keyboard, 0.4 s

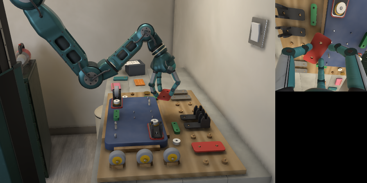R 95 384 889, 0 100 -1, -94 0 35, 50, tips 0 -36 153, 27 16 152, -27 16 152. Base. Camera 1323, -1 40 92, 100 1 0

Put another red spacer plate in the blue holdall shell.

> a38 f18 w67 k1 q14 x15
